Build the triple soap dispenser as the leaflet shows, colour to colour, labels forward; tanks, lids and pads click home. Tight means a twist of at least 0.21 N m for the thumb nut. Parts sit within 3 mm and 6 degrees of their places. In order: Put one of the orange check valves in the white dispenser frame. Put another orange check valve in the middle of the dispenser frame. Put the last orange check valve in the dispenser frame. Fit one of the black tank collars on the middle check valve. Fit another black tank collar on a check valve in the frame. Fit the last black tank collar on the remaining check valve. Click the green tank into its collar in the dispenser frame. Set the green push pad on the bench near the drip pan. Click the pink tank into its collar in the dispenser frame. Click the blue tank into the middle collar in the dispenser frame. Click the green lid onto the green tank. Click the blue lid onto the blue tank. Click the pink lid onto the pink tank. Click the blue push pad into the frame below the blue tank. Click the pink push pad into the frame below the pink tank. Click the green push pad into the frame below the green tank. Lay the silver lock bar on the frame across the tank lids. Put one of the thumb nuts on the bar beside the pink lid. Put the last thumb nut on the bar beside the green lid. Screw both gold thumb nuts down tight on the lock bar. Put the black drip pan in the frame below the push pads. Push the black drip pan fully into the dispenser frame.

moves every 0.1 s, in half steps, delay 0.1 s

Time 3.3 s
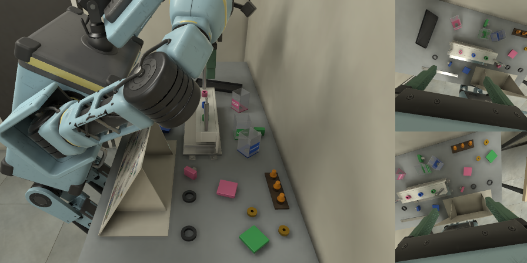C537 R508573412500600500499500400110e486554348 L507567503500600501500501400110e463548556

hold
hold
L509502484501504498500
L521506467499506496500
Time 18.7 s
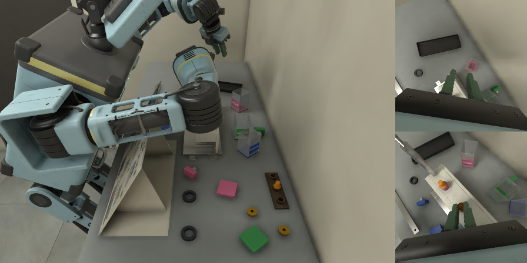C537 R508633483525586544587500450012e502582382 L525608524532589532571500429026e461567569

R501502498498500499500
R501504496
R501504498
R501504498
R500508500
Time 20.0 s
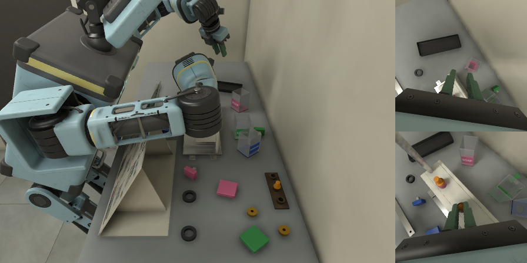C537 R508638482527585545587499450012e502585382 L524608524532589532571500429026e461567569

R501524498495500503500
R501516498496500501500
R500508500497500501500
R500502500498500499514
R500500500
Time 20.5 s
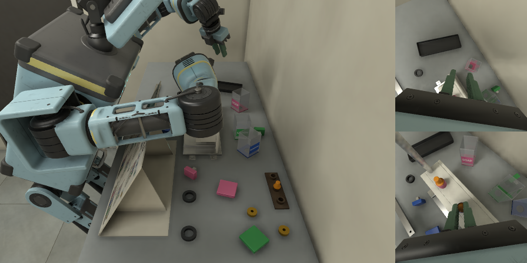C537 R508638482527586545587499450012e502585382 L525609524532589532571500429026e461567569

R500500500500500500500
R500498500
hold
hold
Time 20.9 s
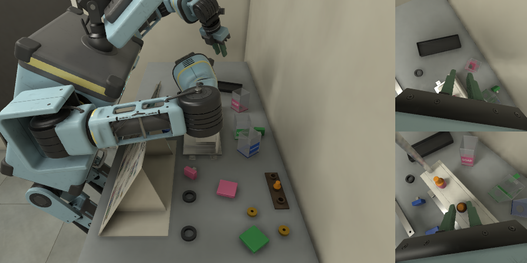C537 R508638482527585544587499450026e502585382 L525608524532589532571500429026e461567569

hold
R500498500
R500494500
R500478500
R501460496500504500500
R507440479499524502500
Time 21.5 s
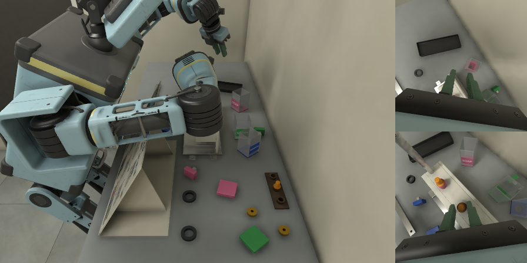C537 R508636482527585544587499450026e502584381 L525608524532589532571500429026e461567569

R512428458497544501500 L501500498
R518432432497556501500 L505490485500508500500
R522444413497560503500 L511482466503516499500
R524454399499562504500e483452455 L522484438503524497500
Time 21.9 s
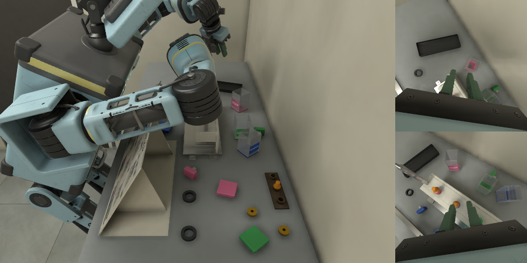C537 R511622473537586534569499427026e500573378 L525608523533589531569500427026e462566568

R524462394499562504538e483460448 L530490415503530497500
R524470392499562504500e482466446 L533496404503536497500
R522474392499562504500 L535502398501538496500
R517480390498562506500 L533508397501538496500
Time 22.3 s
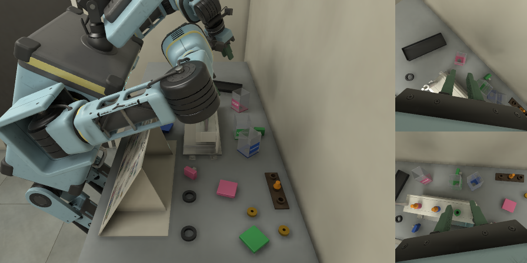C537 R516613450546588513528500404048e496564366 L531605506541588525551500414026e470562560

R513486389500562506500 L533508399501538496507e543490445
R507494387501562504500 L533512397501538496500e541492444
R499502386501562504500 L533514397500538494500e541502446
R490510388501562504500 L533520399500538494500e541510444
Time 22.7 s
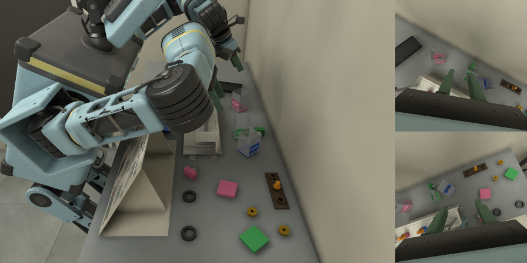C537 R519609429545589494486500401064e492561353 L537607486548587514528501404033e480560547

R485518392501560504500 L532524401499538496500e539514445
R478526394501562503500e474506439 L531526399499538496500e535516444
R472534398501562503500e464494442 L530530400500538494500e534520446
R464540402503562503500e462500441 L530534402498538493500e532526447
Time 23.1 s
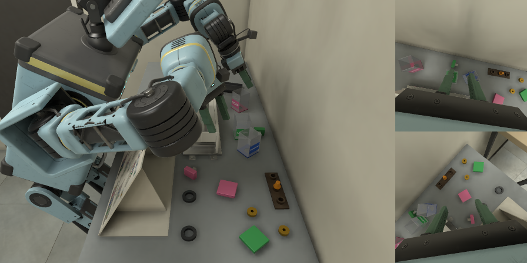C537 R515613401533591474438500422064e486562339 L545612461553585498495500400033e489562535

R461546407503562503500e467518441 L529536404497538495500e532530447
R459552411503562503500e469530441 L528542406497536495500e530536447
R458556415503562503500 L528544406497536495500e526536445
R458564421503562503500 L526548407497538495500
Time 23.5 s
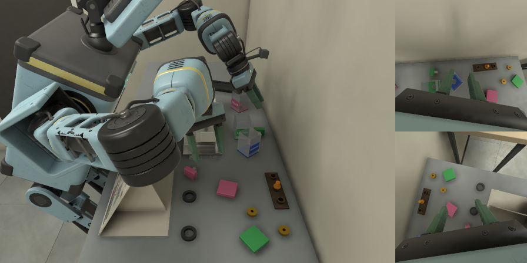C537 R507623380516592464409500459064e478565326 L551620439553582481467500406033e496569522

R461568426504560501500 L525548411497538495500
R464576436502560501500 L524554413497538495500
R468584443503562499500 L524556413497538495500
R476588458504560499500 L523560417497536495500e509554440
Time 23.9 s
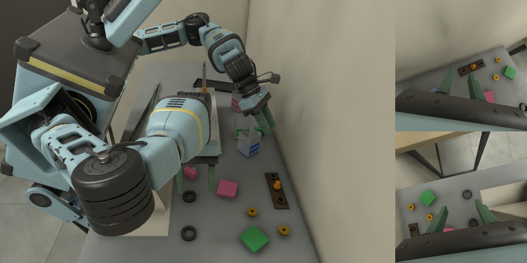C537 R498639364498593463400500505064e470576313 L556631418548580465441499419033e501580509

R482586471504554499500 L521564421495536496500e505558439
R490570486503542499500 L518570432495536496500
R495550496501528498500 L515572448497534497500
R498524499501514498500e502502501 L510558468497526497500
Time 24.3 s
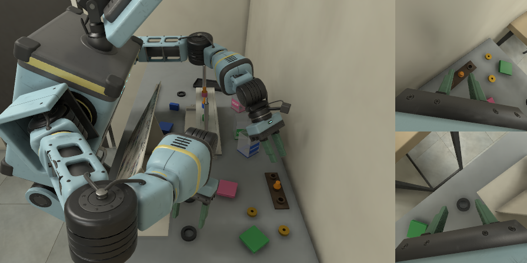C537 R493657357484594469410500545064e466586308 L561645400538578450421499439033e503593495

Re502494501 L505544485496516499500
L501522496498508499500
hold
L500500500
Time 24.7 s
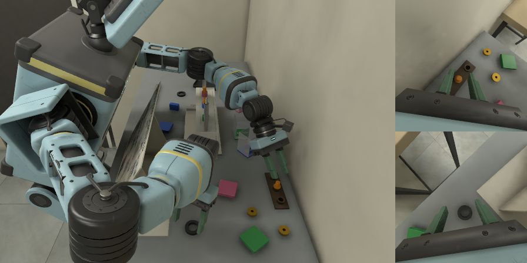C537 R493660357483594470413500550064e466586308 L562655396531576443413499451033e502603490

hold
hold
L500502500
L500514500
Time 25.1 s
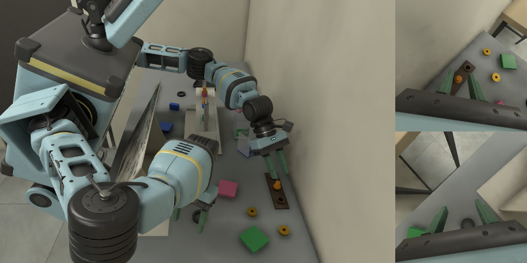C537 R493660356483594470413500550064e466586308 L562655396531576443413499451033e502603490

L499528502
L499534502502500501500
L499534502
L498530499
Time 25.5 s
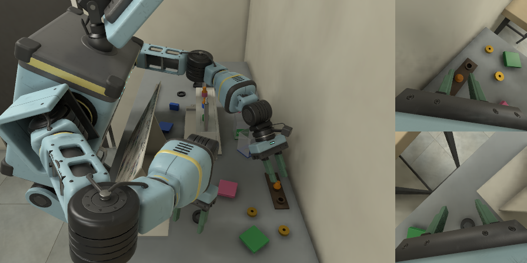C537 R493660357483594470413500550064e466586308 L562660396531577444413499451033e501606490

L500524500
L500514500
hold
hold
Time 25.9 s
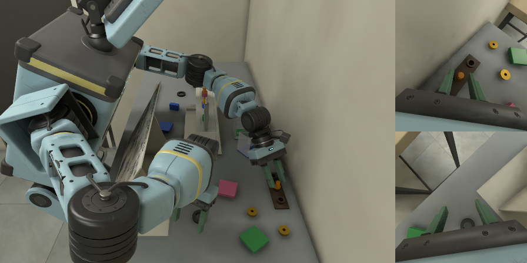C537 R493660357483594470413500550064e466586308 L562665396531577444413499451033e501609489

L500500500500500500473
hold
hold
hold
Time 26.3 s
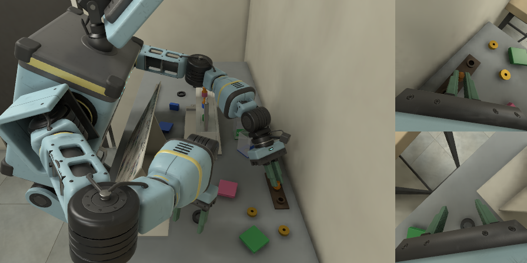C537 R493660356483594470413500550064e466586308 L562665396531577444413499451013e501609489

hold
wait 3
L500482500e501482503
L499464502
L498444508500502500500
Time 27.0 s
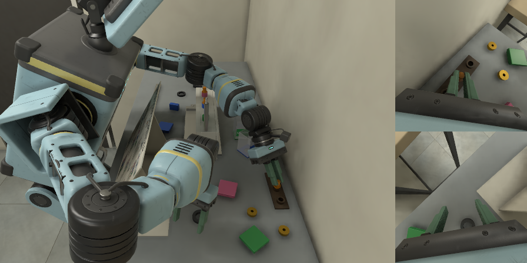C537 R493660356483594470413500550064e466586308 L562662396531577444413500451012e501608489

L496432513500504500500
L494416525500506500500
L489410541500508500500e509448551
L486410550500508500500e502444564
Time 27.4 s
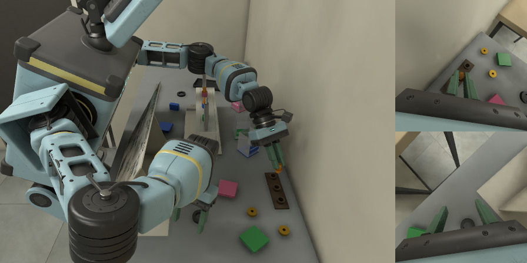C537 R493660356483594470413500550064e466586308 L561646400530577443411500454012e503600495

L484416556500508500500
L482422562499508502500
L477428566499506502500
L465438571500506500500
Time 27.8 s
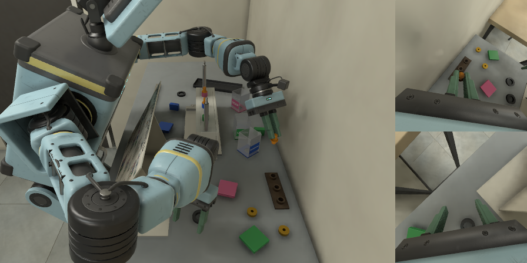C537 R493660356483594470413500550064e466586308 L557628413526577441409500459012e503589510

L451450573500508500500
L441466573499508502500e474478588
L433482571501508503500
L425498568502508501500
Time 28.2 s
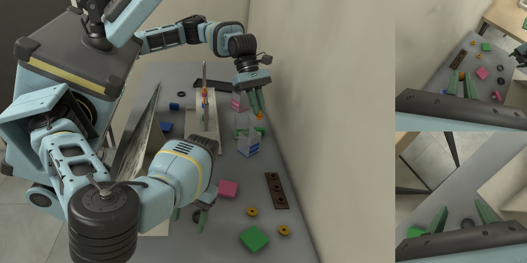C537 R493660357483594470413500550064e466586308 L545618430523577440407500464012e498584529

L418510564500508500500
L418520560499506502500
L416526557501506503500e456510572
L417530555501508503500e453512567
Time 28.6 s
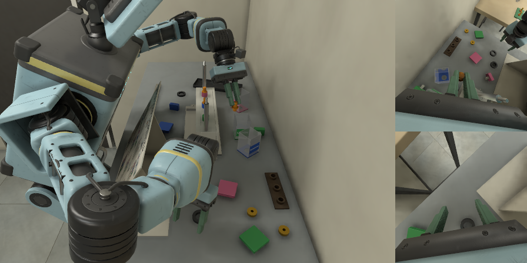C537 R493660357483594470413500550064e466586308 L528620444520577439405500468012e489585547

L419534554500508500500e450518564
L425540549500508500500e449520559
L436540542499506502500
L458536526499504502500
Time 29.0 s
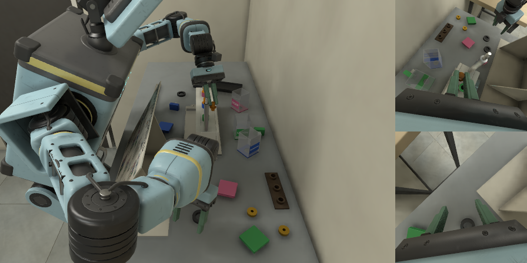C537 R493660357483594470413500550064e466586308 L510627455517577438404500474012e478588562

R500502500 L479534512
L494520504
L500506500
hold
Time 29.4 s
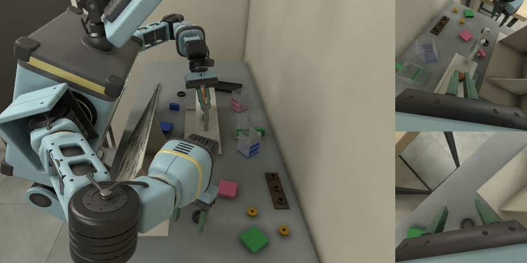C537 R493660357483594470413500550064e467586308 L506633458516577438403499475012e474592566

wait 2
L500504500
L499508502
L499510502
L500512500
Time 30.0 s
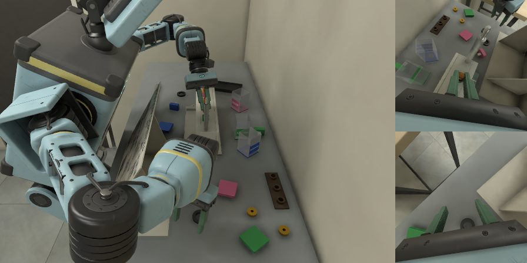C537 R493660357483594470413500550064e467586308 L506634458516577438403499475012e474592566

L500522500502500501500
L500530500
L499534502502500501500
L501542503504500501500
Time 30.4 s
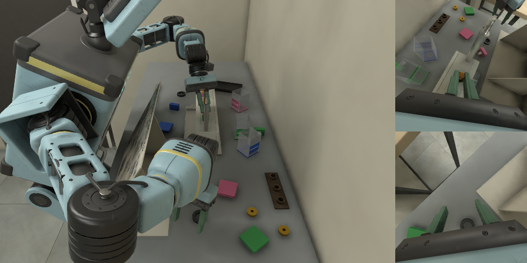C537 R493660357483594470413500550064e467586308 L506637458516576437403500475012e474594566

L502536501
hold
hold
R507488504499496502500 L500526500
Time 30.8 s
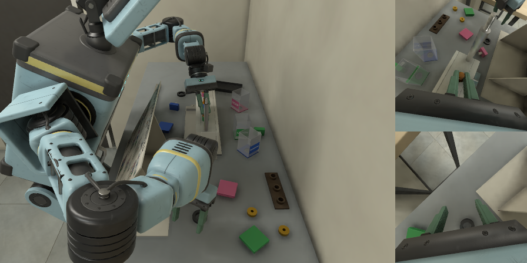C537 R493660357483594470413500550064e467586308 L506638458516575436403500475012e473595567

R511478512500490500500 L500518500504500501500
R520476530500484500500 L500508500e502494501
R527482547500478500500 L500502500501502498514
R531498554500476500500 L500500500
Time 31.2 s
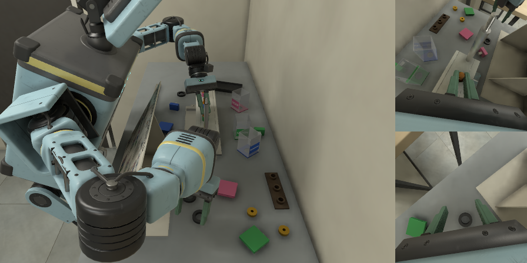C537 R496656361486594469409500542064e469584311 L506638458516575436403500475013e473594567

R528514549500478500500 L500498500500500500500
R519522533502484501500
R510524516502488501500
R501516503500494500500 L500498500
